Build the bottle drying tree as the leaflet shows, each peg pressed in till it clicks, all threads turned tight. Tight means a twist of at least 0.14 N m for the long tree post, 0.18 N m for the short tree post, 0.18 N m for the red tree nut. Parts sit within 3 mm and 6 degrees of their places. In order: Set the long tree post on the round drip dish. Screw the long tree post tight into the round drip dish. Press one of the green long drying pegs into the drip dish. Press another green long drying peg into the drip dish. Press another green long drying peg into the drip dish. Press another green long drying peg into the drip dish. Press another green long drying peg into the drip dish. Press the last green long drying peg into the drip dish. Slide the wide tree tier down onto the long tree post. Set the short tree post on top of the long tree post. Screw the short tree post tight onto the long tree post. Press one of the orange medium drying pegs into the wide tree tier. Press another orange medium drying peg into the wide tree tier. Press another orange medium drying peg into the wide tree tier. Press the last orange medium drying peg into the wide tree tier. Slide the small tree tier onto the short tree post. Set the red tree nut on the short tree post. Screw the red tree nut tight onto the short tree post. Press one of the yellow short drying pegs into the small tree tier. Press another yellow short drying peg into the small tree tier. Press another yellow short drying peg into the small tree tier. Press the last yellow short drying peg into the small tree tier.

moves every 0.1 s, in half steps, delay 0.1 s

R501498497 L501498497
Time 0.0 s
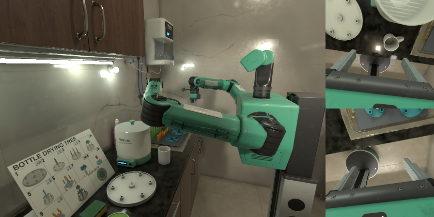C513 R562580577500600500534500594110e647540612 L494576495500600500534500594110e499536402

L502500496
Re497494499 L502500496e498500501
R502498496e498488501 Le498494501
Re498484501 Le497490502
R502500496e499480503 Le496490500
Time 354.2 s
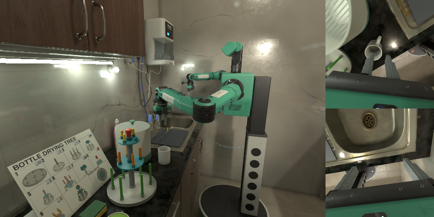C513 R577581722500600500535500594110e669525739 L504594530499600500590501544026e547551450

L534542620501478502500
L529542620501478502500
L525542620502478499500e442544597
L519542619502478499500
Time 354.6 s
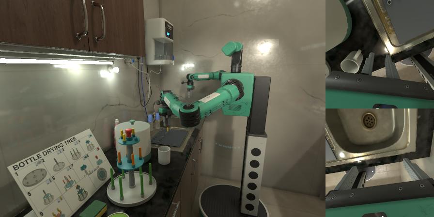C513 R577581722500600500535500594110e669525739 L511603557499600500581501558026e533562470

L513542620501478502500
L511542621501478502500
L507540621500478500500
L502542622502478499500
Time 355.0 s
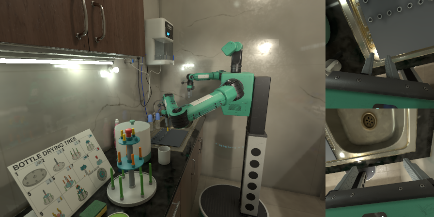C513 R577581722500600500535500594110e669525739 L514613583499600500571501571026e525571495

L500542621503478501500
L499542619501478502500e491524619
L498542622501478502500e498518622
L498540622501478502500e507516621
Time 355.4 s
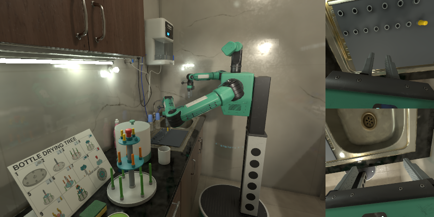C513 R577581722500600500535500594110e669525739 L514622611500600499558501582026e523577521

L498540615503478501500
L498536603503478501500
L497528581501478502500
L498518555501478502500
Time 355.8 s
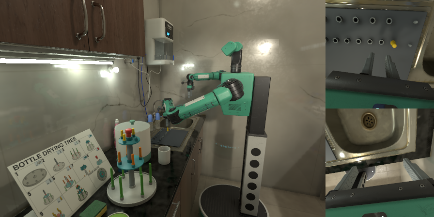C513 R577581723500600500535500594110e669525739 L514631635500600500543500590026e527580544

L498510532503482501500
hold
hold
L500498496
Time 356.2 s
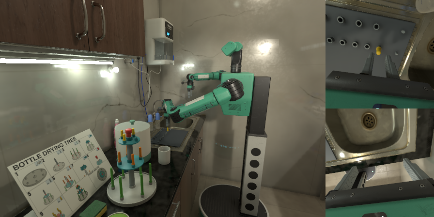C513 R577581722500600500535500594110e669525739 L514633641500600500534500594026e529581548

hold
hold
hold
L500498496
hold
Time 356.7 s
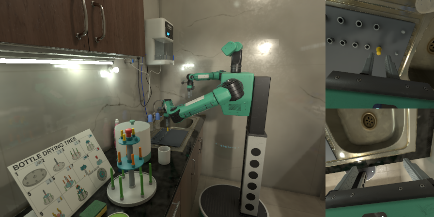C513 R577581722500600500535500594110e669525739 L513633641500600500534500594026e529581548

hold
hold
L501518497
L501538497
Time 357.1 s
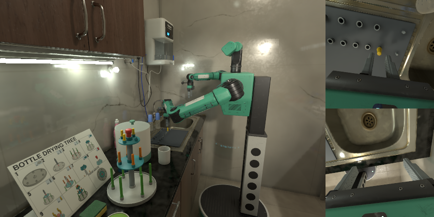C513 R577581722500600500535500594110e669525739 L513633641499600500534500594026e529581548

L501544495
L502538496
L501522497
L501506497
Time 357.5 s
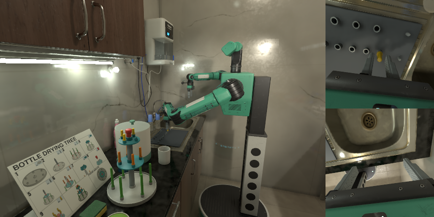C513 R577581722500600500535500594110e669525739 L513642641500600500534500594026e531585549

hold
L502498496500500500473
hold
hold
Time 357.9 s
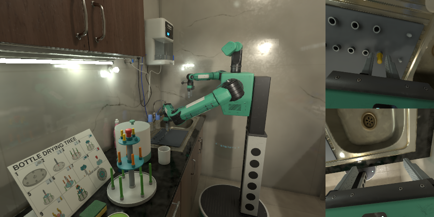C513 R577581722500600500535500594110e669525739 L513643641500600500534500594014e531585548

hold
hold
hold
L501478497
L501456495e487478498
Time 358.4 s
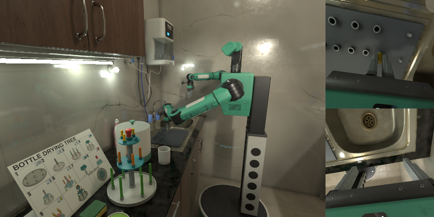C513 R577581722500600500535500594110e669525739 L513641641500600500534500594010e531584548

L501442478
L502438452
L506444415
L506452385
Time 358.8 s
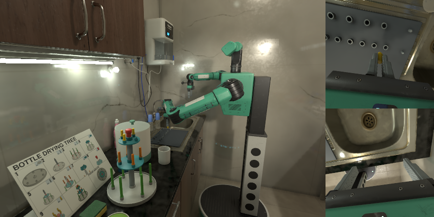C513 R577581723500600500535500594110e669525739 L513629631499600500534500594010e526581538

L507456370e485490381
L506456369e491484380
L506454369e500482382
L506456369e509482381
